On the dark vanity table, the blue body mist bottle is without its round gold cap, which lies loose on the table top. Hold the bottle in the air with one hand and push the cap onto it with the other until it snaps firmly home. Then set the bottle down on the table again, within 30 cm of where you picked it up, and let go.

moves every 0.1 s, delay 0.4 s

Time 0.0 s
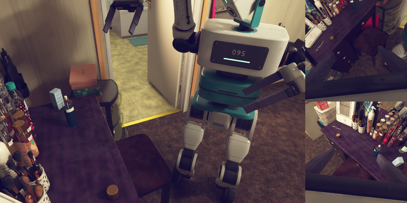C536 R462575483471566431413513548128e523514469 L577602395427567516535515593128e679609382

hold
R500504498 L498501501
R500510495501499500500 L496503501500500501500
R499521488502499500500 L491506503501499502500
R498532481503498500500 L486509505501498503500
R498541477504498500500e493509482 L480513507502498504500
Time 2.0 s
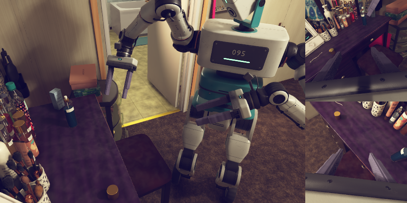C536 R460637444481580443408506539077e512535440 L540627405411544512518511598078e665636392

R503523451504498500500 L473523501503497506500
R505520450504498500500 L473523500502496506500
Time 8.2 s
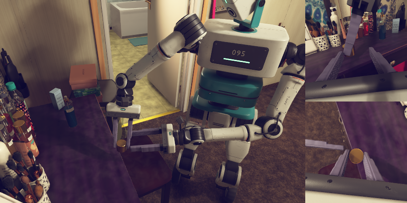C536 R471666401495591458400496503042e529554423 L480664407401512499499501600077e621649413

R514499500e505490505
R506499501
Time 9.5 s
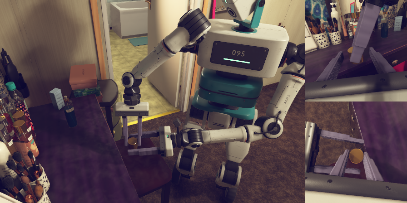C536 R481665403501592460400500499042e533550424 L476666404401514499499500600066e617645410

L500500499500500500490
hold
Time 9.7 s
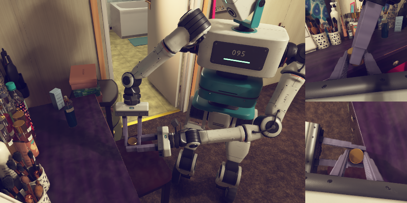C536 R481665403501592460400500499042e533550424 L475666404401514499499500600039e615643409

hold
L499500500
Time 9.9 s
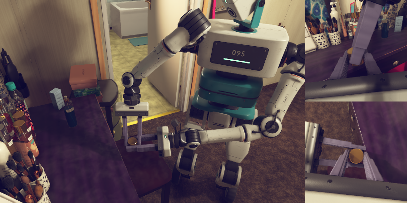C536 R481665403501592460400500499042e533550424 L475666404401514499499500600039e615643408

hold
hold
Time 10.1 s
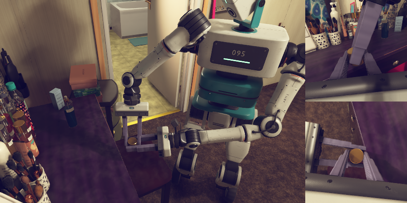C536 R481665403501592460400500499042e533550424 L475666404401514499499500600039e615643408

R501500500500499500515
hold
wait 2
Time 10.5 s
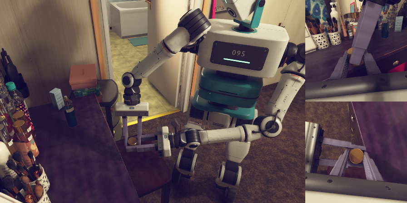C536 R481665403501592460400500499042e533550424 L475666404401514499499500600038e615642408

hold
hold
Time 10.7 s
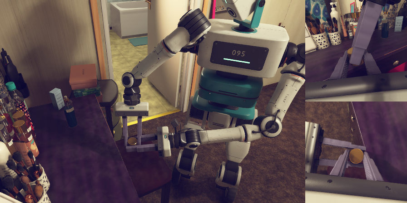C536 R481665403500592460400500499042e533550424 L475666404401513499499500600038e615643409

R499497501e496494503
R499491503e492485509
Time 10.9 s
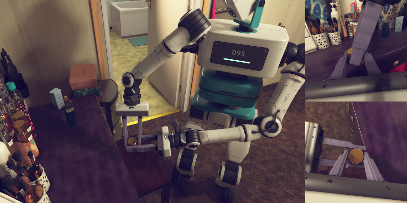C536 R481666403501592460400500498057e533550424 L475666404401514499499500600038e615642408

R499482508e495479513
R498472514e502477515
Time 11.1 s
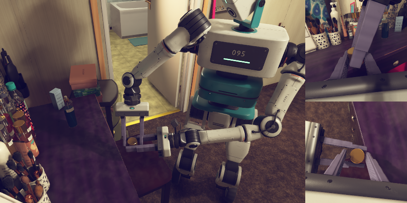C536 R481666403501592460400500498057e533550424 L475666404401514499499500600038e615642408

R491471520499501500500
R483478526497503500500
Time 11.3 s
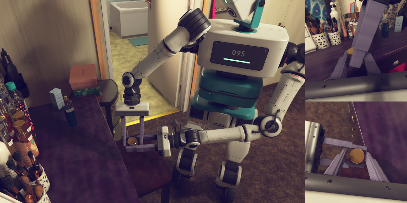C536 R481665403501592460400500498057e532549425 L475666404401514499499500600038e615642408

R473490530494505501500e475496507 L500499501
R466502531491507502500 L501495503500501500500
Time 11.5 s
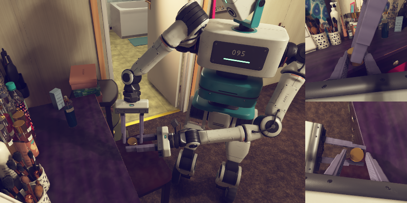C536 R481661405501592460400500498057e531544428 L475666404401514499499500600038e615642408

R462509531489509503530 L501489505500503500500
R461511532488510504500 L501480509500504500500
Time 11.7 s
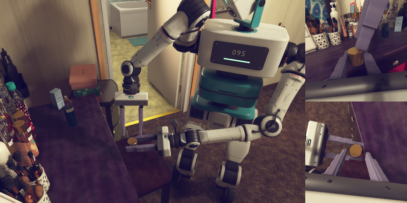C536 R480655409500591459400500499057e532540431 L475666404401514499499500600038e615642408

R461511532487511504500 L502473513500506500500
R460510532487511504500 L504467516500507500500
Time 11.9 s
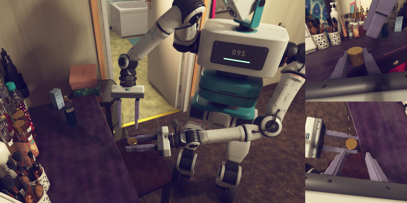C536 R472652418497589454400499504057e521539434 L475666405401514500500500600038e616643409

R459508531487511504500 L504463517500509500500e504488483
R457504530487511504500 L504462518500509501500e503483479
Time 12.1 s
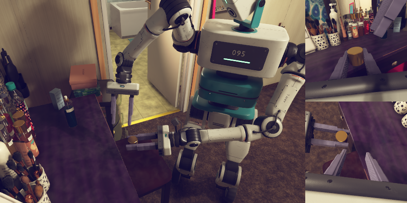C536 R464654425492584446401497511057e508541437 L475662406401514502502500600038e617643408

R455500528487512504500 L504462519500509501500e501482480
R455498527488512504500 L505462519500508500500e500483483
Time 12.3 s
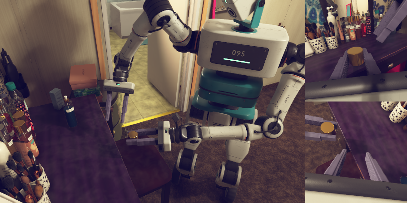C536 R458656430486579441402496518063e501543440 L475658408401514505505500600038e617643408

R454495526487511504500 L505461518500508500500e498481483
R453494526487511504500 L504462518500509500500e496480484
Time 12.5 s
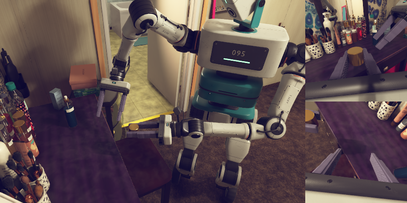C536 R447658439477571433404495528087e484550450 L477648412402514513513500599038e618639402

R455495525488511504500 L503465517500508500500e496481487
R459495523489510504500 L503470514500507501500
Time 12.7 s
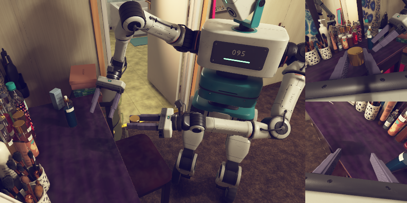C536 R439658444471565430406495535087e479552454 L477642416402513518518500598038e618638401

R467496519491508503500 L503477510500505501500
R477497513494506502500 L502485506500503500500
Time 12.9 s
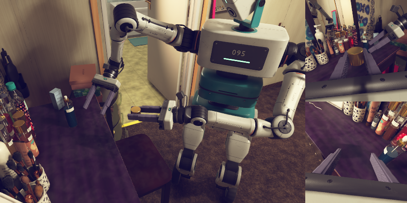C536 R429657450463557427410496543087e473556463 L479633419404514523524500597038e618634397

R488498506496504501500 L501492504501502500500
R496499502
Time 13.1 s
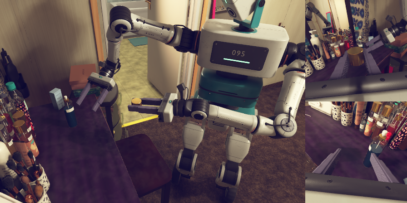C536 R417656457454547425414498552087e466561474 L480624424406514530531500595038e616628393

hold
L500500500
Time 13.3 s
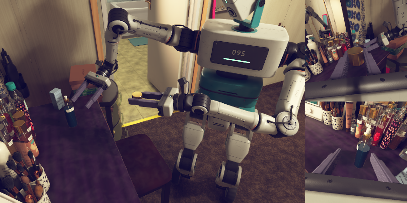C536 R412655460450543425417500555087e465562477 L480620426407513533533500594038e616627393

hold
R498501497
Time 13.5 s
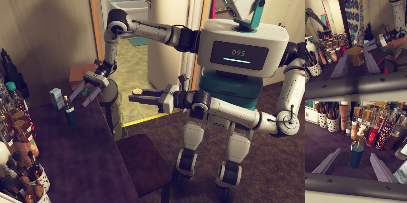C536 R409655462447540425418501558087e464564479 L480618427407514535535499594038e616626392

R495504493
R489509485
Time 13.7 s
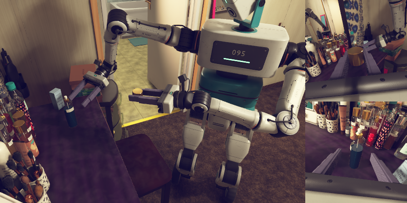C536 R409655462447539425419501558087e464564480 L480618427407513535535499594038e616626392

R482515477
R480516473
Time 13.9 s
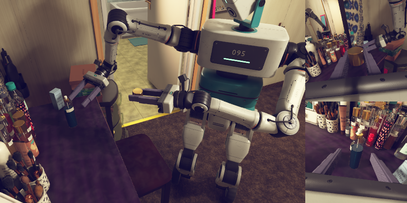C536 R409655462447539425419501558087e464564480 L480618427407513535535499594038e616626392

R482514476
R487510482501500501460
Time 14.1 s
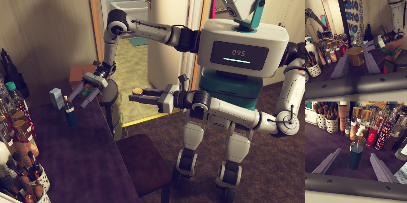C536 R406657459447539425419501558087e464565479 L481618427407513535535499594038e616626392

R491507487501500501460
R495504492500500500460
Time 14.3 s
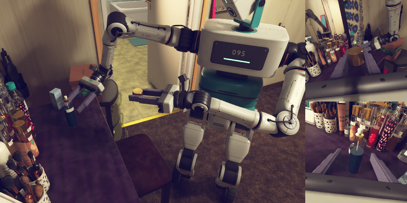C536 R402660454447539425419501558087e464566479 L480618427407513535535499594038e616626392

hold
R500500500500500500460
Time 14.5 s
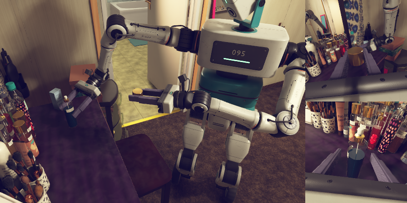C536 R399662449447539425419501558087e463569479 L480618427407513535535499594038e616626392

R500500500500500500460
R500500500500500500490
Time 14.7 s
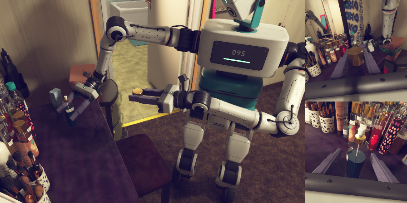C536 R397664447447539425418500558087e463571479 L480618427407513535535499594038e616626392

R500500500500500500490
R500500500500500500490
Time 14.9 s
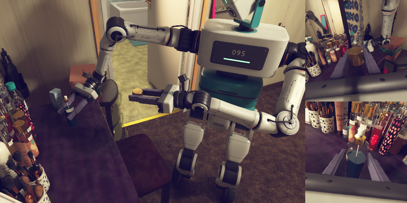C536 R397664447447539425418500558048e463571479 L481618427407513535535499594038e616626392

hold
hold
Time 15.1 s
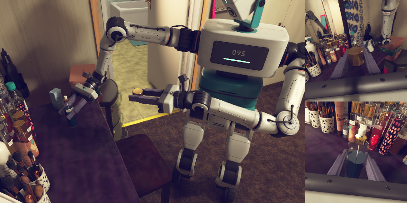C536 R397664447447539425419500558048e463571479 L481618427407513535535499594038e616626392

hold
R500495500
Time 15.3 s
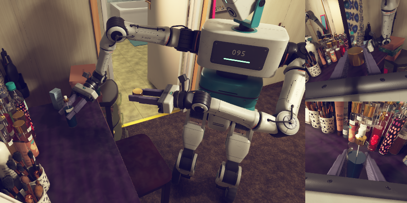C536 R397664447447539425419500558048e463571479 L480618427407513535535499594038e616626392

R502489500
R511481496500499500500
R523478492500498500500
R536482487500494500500e509479490
R546489485500490500500
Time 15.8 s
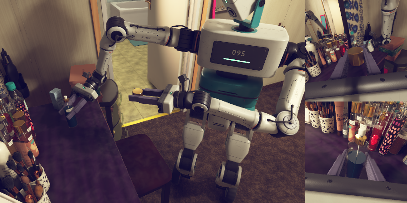C536 R397663447447539425419500558048e463570478 L480618427407513535535499594038e616626392

R551494484499486500500 L500500500
R553496483499484500500
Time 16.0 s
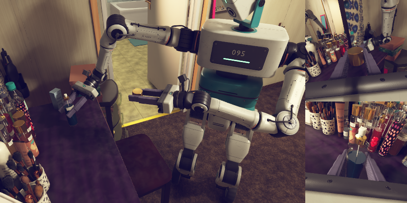C536 R399660446447540425418500558048e464567476 L480618427407513535535499594038e616626392

R553498483500483500500
R553498483500483500500
